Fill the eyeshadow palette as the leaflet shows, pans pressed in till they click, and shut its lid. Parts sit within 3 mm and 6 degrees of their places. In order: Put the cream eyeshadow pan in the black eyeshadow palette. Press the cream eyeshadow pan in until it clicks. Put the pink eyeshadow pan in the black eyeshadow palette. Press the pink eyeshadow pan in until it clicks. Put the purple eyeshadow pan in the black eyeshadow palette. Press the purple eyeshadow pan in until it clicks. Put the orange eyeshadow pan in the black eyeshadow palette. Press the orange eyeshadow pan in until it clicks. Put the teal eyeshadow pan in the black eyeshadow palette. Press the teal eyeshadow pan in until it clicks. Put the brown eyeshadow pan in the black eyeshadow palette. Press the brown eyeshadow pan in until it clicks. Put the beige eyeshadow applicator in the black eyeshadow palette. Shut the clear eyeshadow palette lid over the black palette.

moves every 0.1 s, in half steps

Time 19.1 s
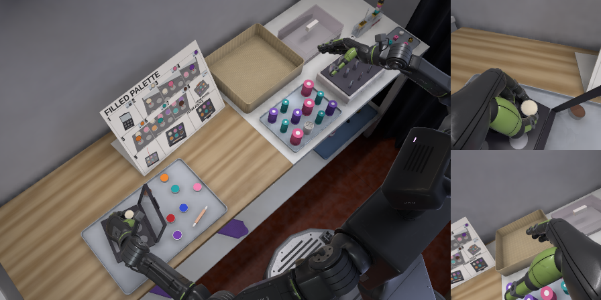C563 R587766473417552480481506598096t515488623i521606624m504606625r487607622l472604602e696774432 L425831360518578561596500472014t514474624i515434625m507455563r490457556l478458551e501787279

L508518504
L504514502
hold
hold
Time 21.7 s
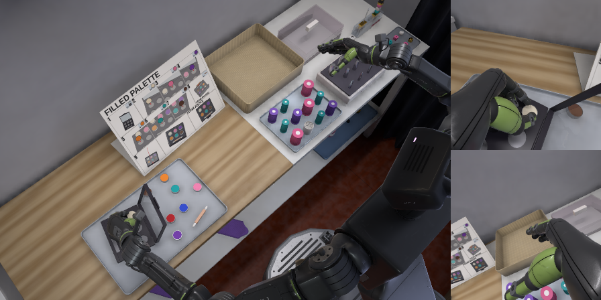C563 R587766473417552480481506598096t515488623i521606624m504606625r487607622l472604602e696774432 L425830360518578561596500472005t515469624i516441625m507456574r490460566l479461560e501787279

L502510500t500497500i500505500
L502512498t500497500i500505500
L502512498t500497501i501505500
L502512500t500499501
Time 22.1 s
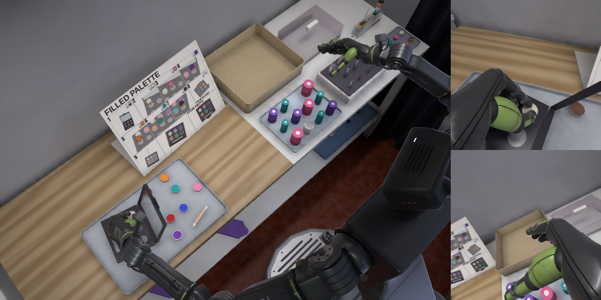C563 R587766473417552480481506598096t515488623i521606624m504606625r487607622l472604602e696774432 L425832360518577561596500472000t516466624i516446626m507456574r490460566l479461560e502788279

L502518500498500500500t499495499i501506498
L502522500t499489497i501511496m500500497r500500497l500499498
L504526500t499485495i502514495l501500497
Lm500500497
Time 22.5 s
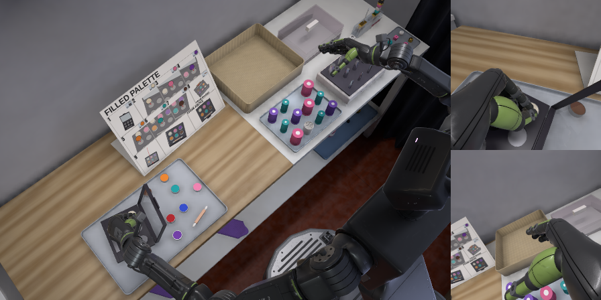C563 R588766473417551480481506598096t515488623i521606624m504606625r487607622l472604602e696774432 L425832360517577561596501472000t519464624i517453624m507456572r490460564l479461558e502789280

L502524500m500500497r500500497l501500497
Lt497485496m500500497
Li501509496m500500497r500500497l500500497
Lm500500497r500500497l500500498
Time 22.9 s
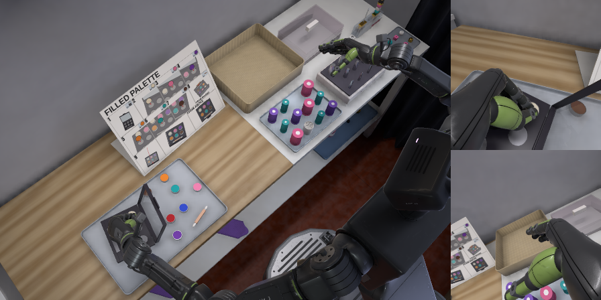C563 R588766473416551480481506598096t515488623i521606624m504606625r487607622l472604602e696774432 L425832360517577561596501472000t520463625i518453624m507456568r490460561l479461555e502789280

L502514502t496486496i501508497m500500497l500500498
L502500502t497485495i502510496m500500497r500499497l500499498
L498480500t497488496i501507497m500500499r500500499l500499499
L492460494500502500500t497502499i499493501m500500503r500500502l500500503
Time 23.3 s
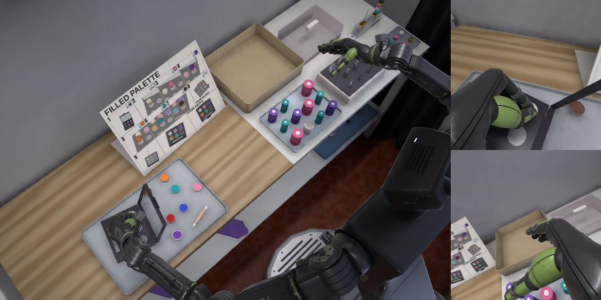C563 R587766473417552480481506598096t515488623i521606624m504606625r487607622l472604602e696774432 L425831360518578560596500472000t518462625i518452625m507456565r491459558l479460552e501788279

L494436490500504500500t497516500i497478502m500500506r500501504
L506416492500508500500t498520500i498473502m499499507r499500507l500501506
L520402498502510502500i499476500m499500506
L534400508502512500500l500500503
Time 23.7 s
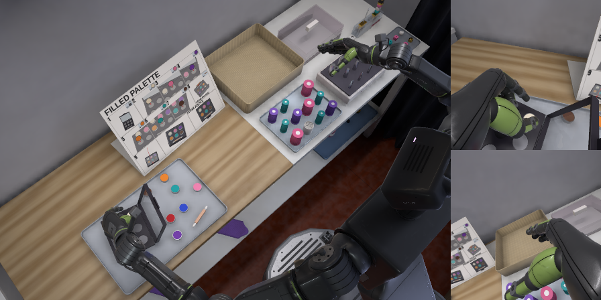C563 R587766473417552480481506598096t515488623i521606624m504606625r487607622l472604602e696774432 L426815359521578560594500467023t515480625i515428627m506456572r490460564l479461558e499782275

L548408518500512500500i500495499r500500502
L560418526498512500500
L574432534498512500500e498472478
L584448540500510500500e500478480
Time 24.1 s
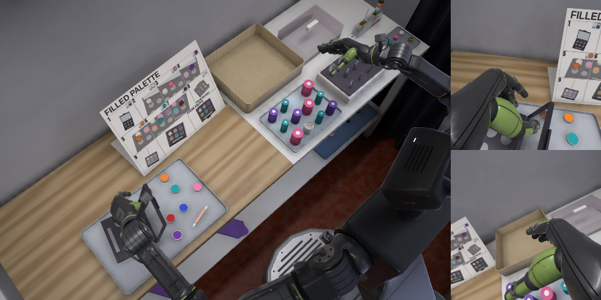C563 R587766473417552480481506598096t515488623i521606624m504606625r487607622l472604602e696774432 L438798364525578557591500459028t515483625i515423626m506456574r490460566l478461559e499775270

L592472544500510500500e502490486
L594496544498510500500
L594516542498508498500
L592532540500508498500
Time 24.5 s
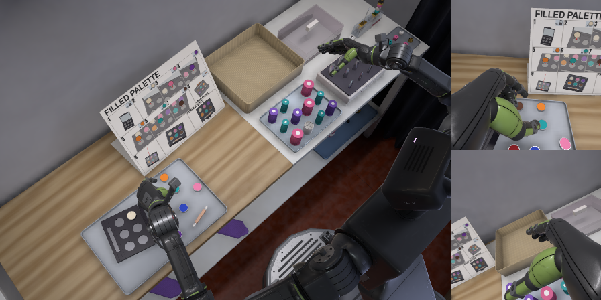C563 R587766473417552480481506598096t515488623i521606624m504606625r487607622l472604602e696774432 L458796373528579554589500454028t515483625i515423626m506456574r490460566l479461559e499775268

L588548536500510500500
L580558532502510500500
L572568526502510500500
L566580522500510498500
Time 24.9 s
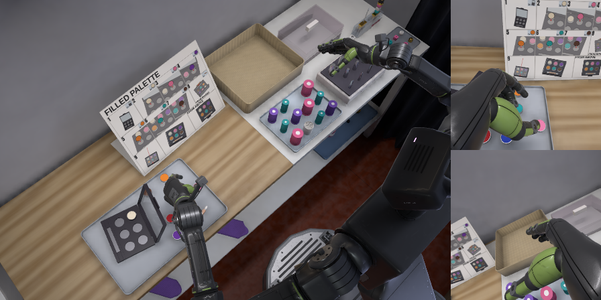C563 R587766473417552480481506598096t515488623i521606624m504606625r487607622l472604602e696774432 L476808380532579553585500448028t515483625i515423626m506456574r490460566l479461559e502781268

L550582518502510498500
L532578516502508500500
L516566512500506500500
L502546508
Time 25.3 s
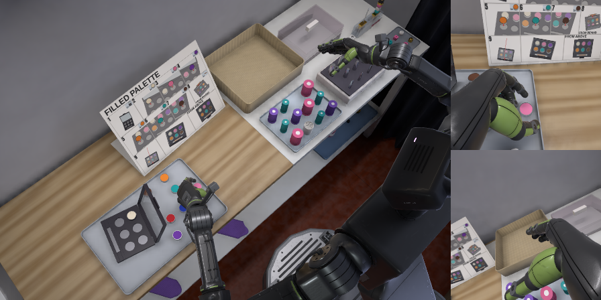C563 R587766473417552480481506598096t515488623i521606624m504606625r487607622l472604602e696774432 L484825384536578551582500443028t515483625i515423626m506456574r490460566l479461559e505789270

L496526504
hold
hold
hold
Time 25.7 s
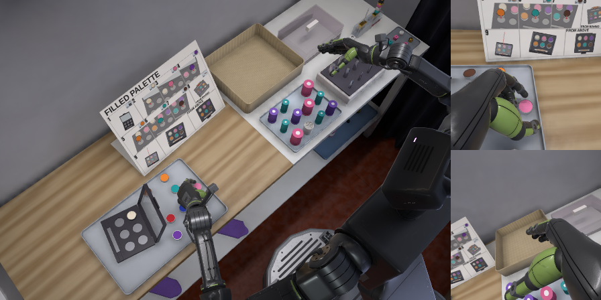C563 R587766473417552480481506598096t515488623i521606624m504606625r487607622l472604602e696774432 L484828385536578551582500442028t515483625i515423626m506456574r490460566l479461559e506791271

L492506504
L486516508
L484524510
L484528510
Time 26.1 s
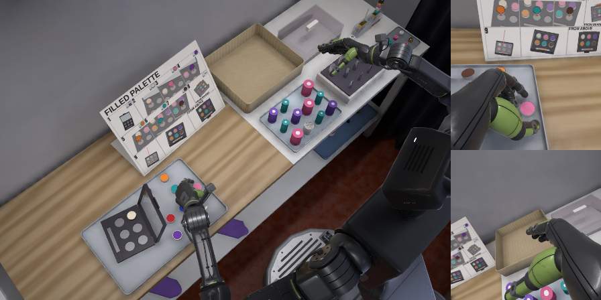C563 R587766473417552480481506598096t515488623i521606624m504606625r487607622l472604602e696774432 L481832386536578551582500442028t515483625i515423626m506456574r490460566l479461559e506792274

L488522506502500500500
L494514502
L500508498
hold
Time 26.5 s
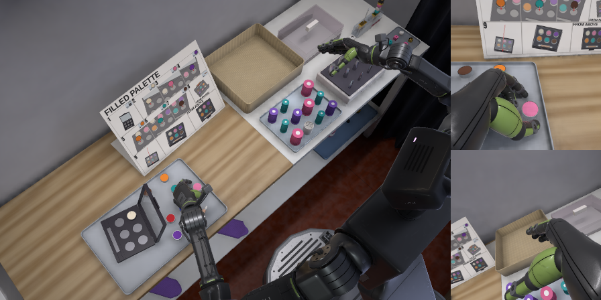C563 R587766474417552480481506598096t515488623i521606624m504606625r487607622l472604602e696774432 L479836387537578551582500442028t515483625i515423626m506456574r490460566l479461559e506794276

hold
Lt500492500i500506500
Lt500487500i500512500
Li500512500
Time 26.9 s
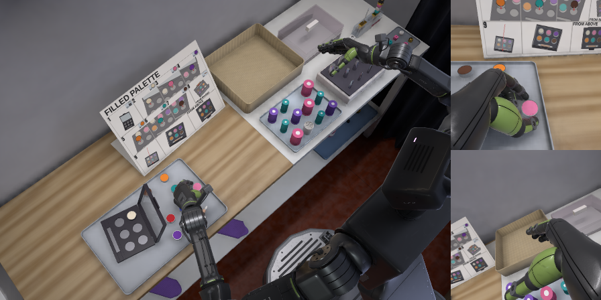C563 R587766474417552480481506598096t515488623i521606624m504606625r487607622l472604602e696774432 L480836387537578551582500442016t515474625i516430626m506456574r490460566l479461559e506794276

Lt500495499i500505499
Lt500492498i500508498m500500498r500499498l500500498
L500498498t501487496i502512496m501500497r500500497l501500497
hold
Lt501486497i502513497m500500497r500500497l501499497
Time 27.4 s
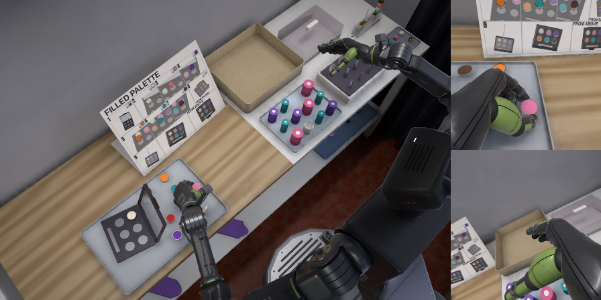C563 R587766473417552480481506598096t515488623i521606624m504606625r487607622l472604602e696774432 L480836387537578551582500442013t515472624i516432625m507456571r490460564l479461557e506794276

Lt501487497m500500497r500500497
Li501513497m500500497l500499498
Lm500500497r500500497l500500498
L502496498
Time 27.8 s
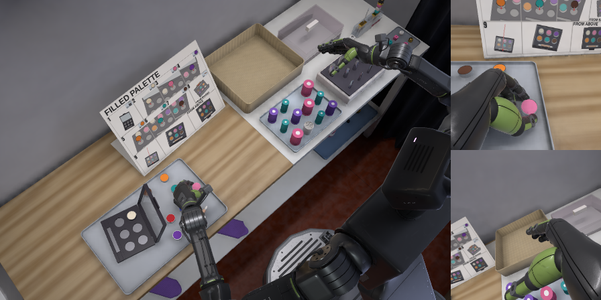C563 R587766473417552480481506598096t515488623i521606624m504606625r487607622l472604602e696774432 L479836387536578551582500442013t515472624i516432625m507456568r490460561l479460554e506794276

L504486496m500500497r500499497l500499498
L506472494
L504450488m500500497r500499498l500499498
L502432484
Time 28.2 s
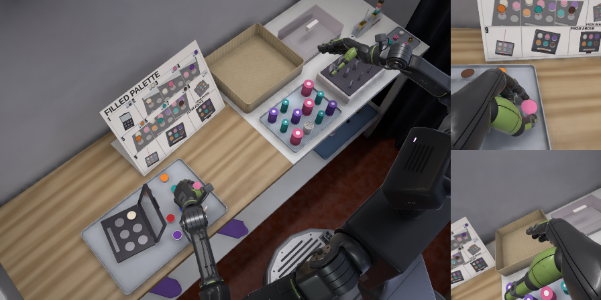C563 R587766474417552480481506598096t515488623i521606624m504606625r487607622l472604602e696774432 L480830386536578551582500442013t515472624i515432625m507456565r490459558l478459552e505792274

L492416480
L482408476m500499499r500499499l500499499e480446478
L470406470
L462408466
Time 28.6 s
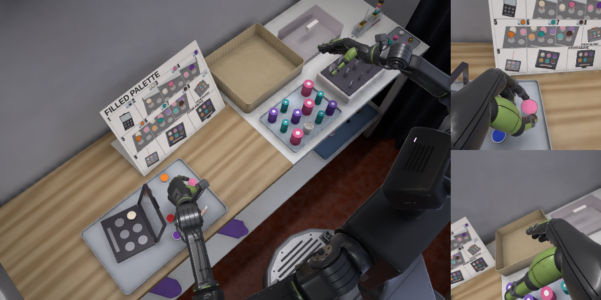C563 R587766473417552480481506598096t515488623i521606624m504606625r487607622l472604602e696774432 L476812381536578551582500442013t515472624i515432625m506456563r490458556l478458551e502781269

L452416462498502500500r499499499
L442426460
L432442454
L426456448502500500500
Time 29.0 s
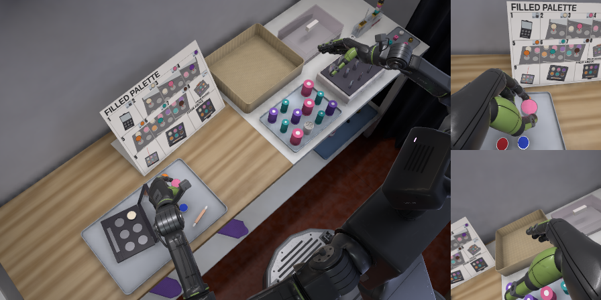C563 R587766473417552480481506598096t515488623i521606624m504606625r487607622l472604602e696774432 L464797373536579550581499442014t515472624i515432625m506455563r490457556l478458550e500773267

L422476442
L420496440
L422518442500502500500
L428536444
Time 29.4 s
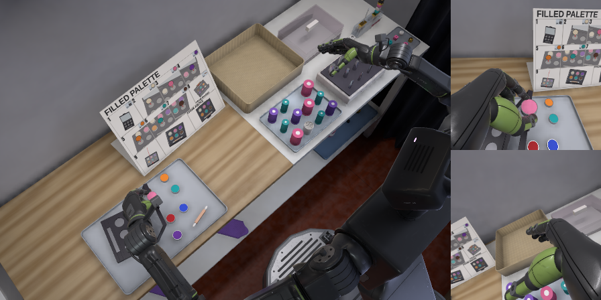C563 R587766473417552480481506598096t515488623i521606624m504606625r487607622l472604602e696774432 L446796360537578550581499441014t515472624i515432625m506455563r490457556l478458550e499773267

L436552448
L442566452
L450576458500500502500
L460580468
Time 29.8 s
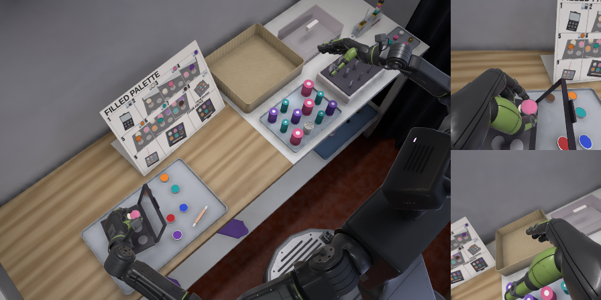C563 R587766473417552480481506598096t515488623i521606624m504606625r487607622l472604602e696774432 L433809351538578550580500441014t515472624i515432625m506455563r490457556l478458550e499778273

L476578480
L488568490
L496552498
L502534502
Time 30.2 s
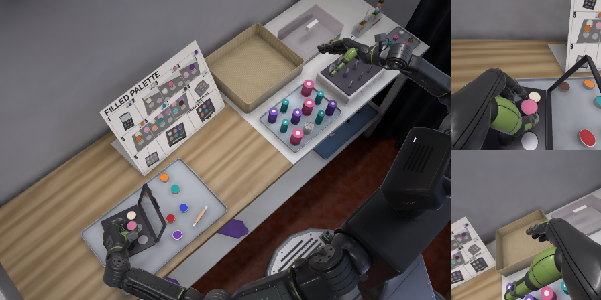C563 R587766473417552480481506598096t515488623i521606624m504606625r487607622l472604602e696774432 L429825348538578550580500440014t515472624i515432625m506455563r490457556l478458550e499783279

L504514502500500500500
L502502500
hold
hold
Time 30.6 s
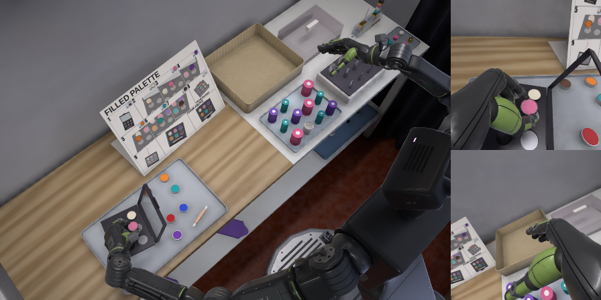C563 R587766473417552480481506598096t515488623i521606624m504606625r487607622l472604602e696774432 L429827348538578550580500440014t515472624i515432625m506455563r490457556l478458550e499784280

L506508504
L508518508
L508524508
L506522506
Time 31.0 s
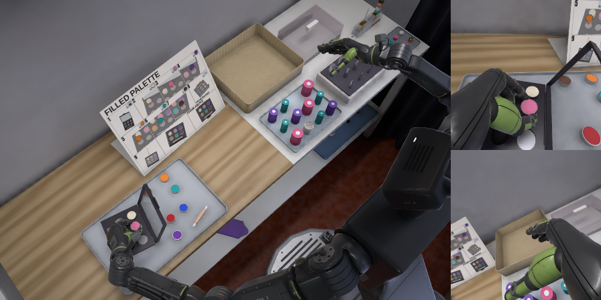C563 R587766473417552480481506598096t515488623i521606624m504606625r487607622l472604602e696774432 L431831350538578550580500440014t515472624i515432625m506455563r490457556l478458550e500786281

L504518502
L502512500
L502504500
hold
hold
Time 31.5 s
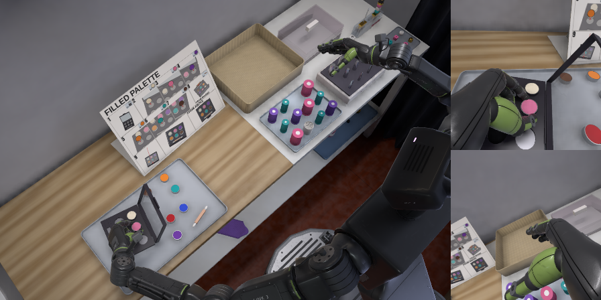C563 R587766473417552480481506598096t515488623i521606624m504606625r487607622l472604602e696774432 L431834350538578550580500440014t515472624i515432626m506455563r490457556l478458550e500787283

hold
Lt501493499i501507499
Lt499500500i500501500
Lt500502500i500498500
Lt500504500i500496500
Lt500504500
hold
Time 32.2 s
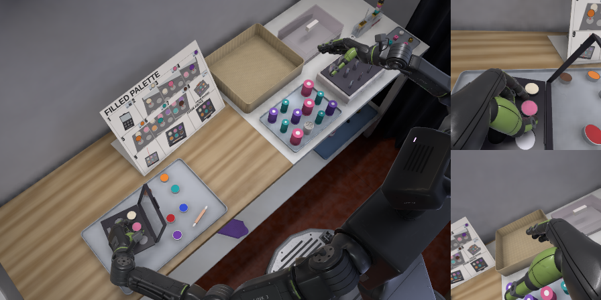C563 R587766473417552480481506598096t515488623i521606624m504606625r487607622l472604602e696774432 L431834350538578550580500440019t515476625i515428626m506455563r490457556l478458550e500787283

Li500500499
Li500501500
hold
L502494500
L502490500t500501500
L502486498t500502500m500501504r500502502l500501501
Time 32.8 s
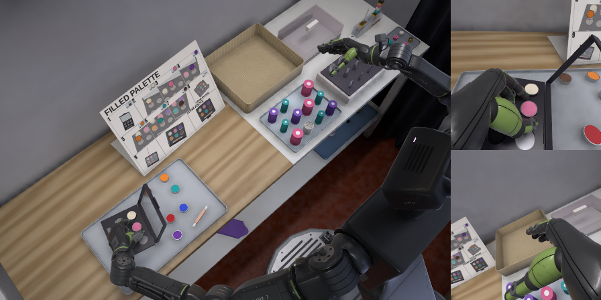C563 R587766473417552480481506598096t515488623i521606624m504606625r487607622l472604602e696774432 L431833350538578550580500440020t515477625i515428626m506455563r490457556l478458550e500787282

L502484498t500494500i500506500m500501512r500502510l501503509
L500484500t500494500
L500488500i500507500
L502492500t500495500i500507500
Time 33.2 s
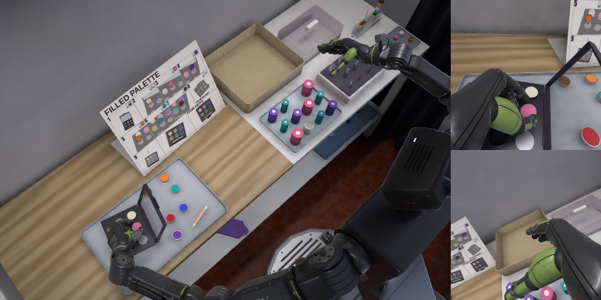C563 R587766473417552480481506598096t515488623i521606624m504606625r487607622l472604602e696774432 L431830350538578550580500440012t515472625i515434626m507457574r490460565l479461559e500786281

L502494500t500495500i500507500
L502494498t500495500i501507500
Lt500495500i501507500
Lt500495500i501507500
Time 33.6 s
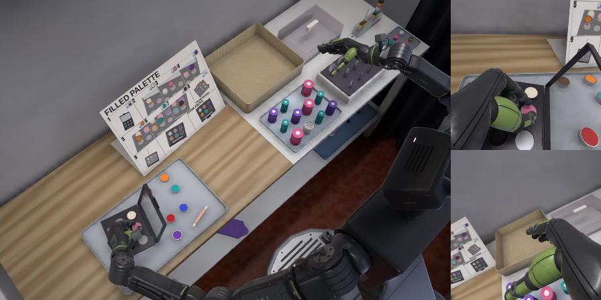C563 R587766473417552480481506598096t515488623i521606624m504606625r487607622l472604602e696774432 L431830350538578550580500440003t515467625i516442626m506456575r490459566l479461559e500786281

L500500500t500495499i501507499
L500504500t499494500
L502506500i500503499
L502508498t500496500
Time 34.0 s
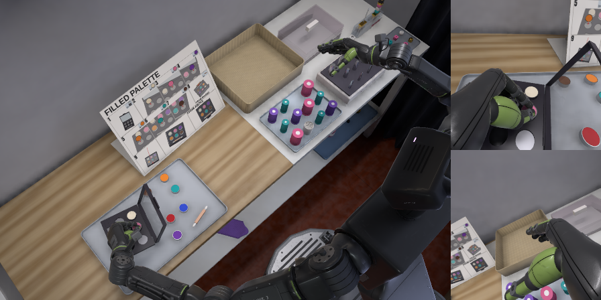C563 R587766473417552480481506598096t515488623i521606624m504606625r487607622l472604602e696774432 L431831350538578550580500440000t515461625i517448625m506456575r490459566l479461559e500786282

L502512498i500502500
L502514500t500493498i501507498m500500498r500500499l500500499
L504518502t500488496i502512496m500500497r500500497l500500497
L504522502t500485494i503515494l501500497
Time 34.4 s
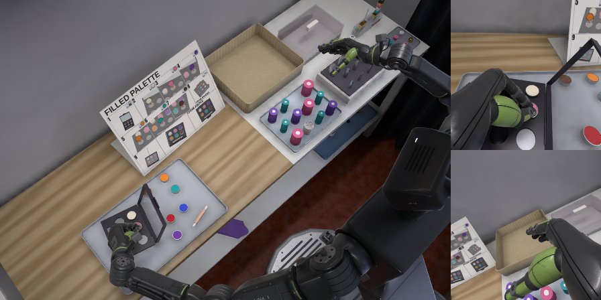C563 R587766473417551480481506598096t515488623i521606624m504606625r487607622l472604602e696774432 L431832350537577551580500441000t517461625i517450625m506456573r490459565l478461558e500787283

L502526502t499486495i502512495m500500497r500500497
L502528502t498488496i501509496m500500497r500500497l501499498
L504528504t497485495i500513495m500500497l501499498
Lm500500497r500500497l500499498
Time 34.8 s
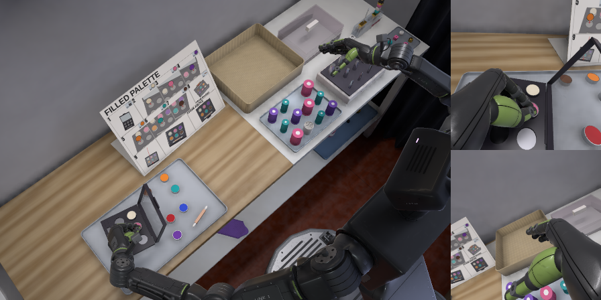C563 R588766473416551480481506598096t515488623i521606624m504606625r487607622l472604602e696774432 L430832350537577552580501441000t519460625i518450625m507456569r490459561l479460555e500787284

Lm500500497r500499497l500500498
Lt497488496i501509496m500500497l500500498
Lt496491497i500506498l500499499
L504518504t497488496i501509497r500499500e502500492
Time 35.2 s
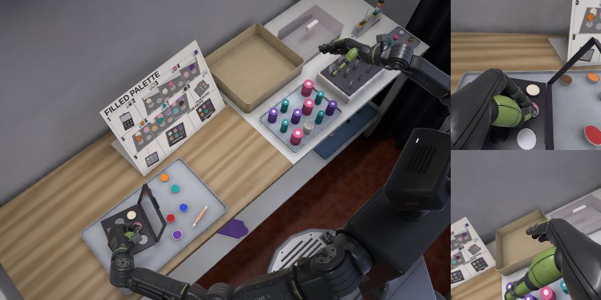C563 R588766473416551480481506598096t515488623i521606624m504606625r487607622l472604602e696774432 L430832350537577552580501441000t519460625i517451625m507456566r490459558l479460553e500787284

L504500504t498484494i502512495m500499499r500499499
L504492504t498486496i502511496m500499498l500499499
Lt499485495i502513495r500499498e506510500
Le508518510
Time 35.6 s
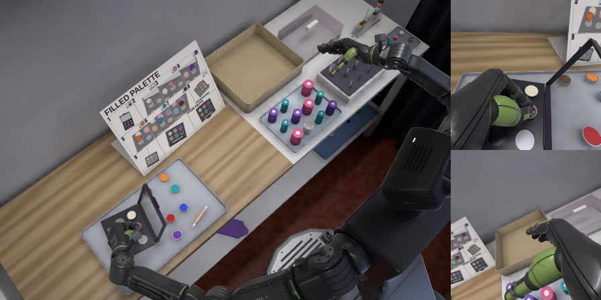C563 R587766473417552480481506598096t515488623i521606624m504606625r487607622l472604602e696774432 L430832351538578550580500440000t517459625i517449625m507455564r490458557l478458552e500787282

L504496500t499491497i501508497e508518514
Lt499493497i501506498m500501502r500501502l501501501e506516514
L504490492500496500500t499496498i501502499m500501503e510518500
L506480480500490500500t499507500i499490502m500501506r500502503e516516472
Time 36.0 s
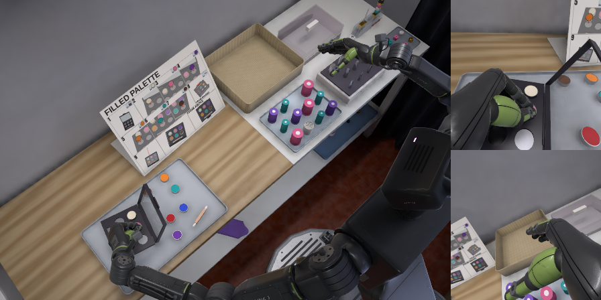C563 R587766473417552480481506598096t515488623i521606624m504606625r487607622l472604602e696774432 L431831350537578551581500442000t516461625i517450625m507456565r490458558l479459553e502791284

L512476466500482500500t499518500i498478502m500500506r500501506l501502506
L518478454500476500500t499521499i498474500m500500506r500501506
L528482450500470500500m500500505
L536486450500468500500m500500502r500500502l500500502
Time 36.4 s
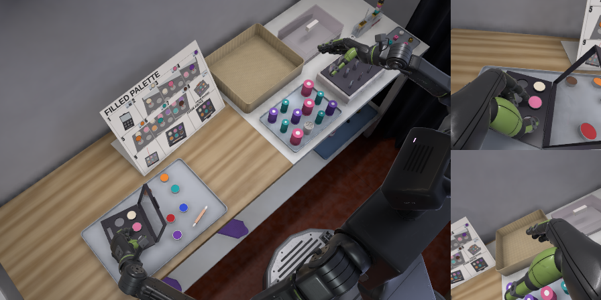C563 R587766473417552480481506598096t515488623i521606624m504606625r487607622l472604602e696774432 L434827341527578556590500457023t515480624i515427626m507456573r490460564l479461558e509792267

L544490452500468500500m500500502r500500502
L552494456500466500500l500500501
L562500468502466498500r500500501e560496432
L570504480502468498500e568522454
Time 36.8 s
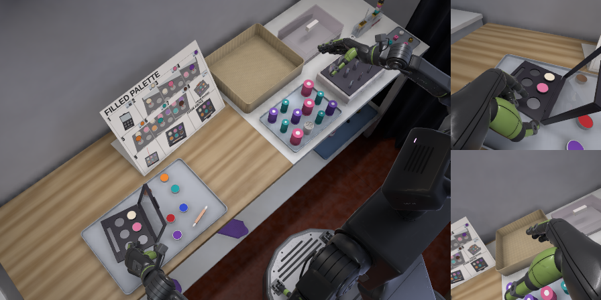C563 R587766473417552480481506598096t515488623i521606624m504606625r487607622l472604602e696774432 L444825332511578562598501481028t515483624i515424625m507457575r490460566l479461559e521789249

L576508492500468498500e574546476
L578510504500468498500
L576510518500466498500
L570510528498466498500
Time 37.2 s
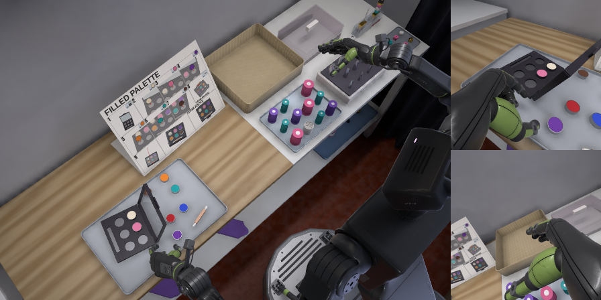C563 R587766473417552480481506598096t515488623i521606624m504606625r487607622l472604602e696774432 L459826332495578563600501506028t515483624i515424625m507456575r490460566l479461559e537801247

L560508534498466498500
L552508538500466498500
L542508536500470498500
L530508530500474498500
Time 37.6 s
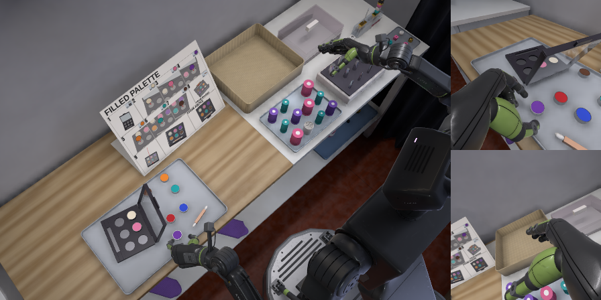C563 R587766473417552480481506598096t515488623i521606624m504606625r487607622l472604602e696774432 L470827339480577560595500531028t515483624i515424625m507456575r490460566l479461559e547816259

L516510522500480498500
L506512516500486500500
L500510510498492500500
hold
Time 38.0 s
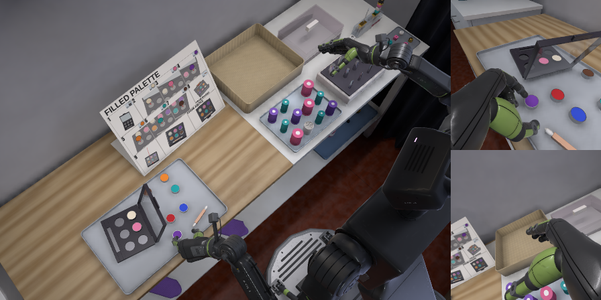C563 R587766473417552480481506598096t515488623i521606624m504606625r487607622l472604602e696774432 L472829342473578557591500542028t515483624i515424625m507456575r490460566l479461559e550821268

hold
hold
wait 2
L498502500
hold
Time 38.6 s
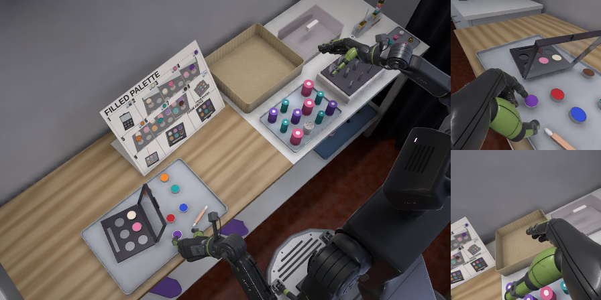C563 R587766473417552480481506598096t515488623i521606624m504606625r487607622l472604602e696774432 L471830342473578557591500542028t515483624i515424625m507456575r490460566l479461559e549821268

hold
L498500498
L490504498
L478510500e486496498
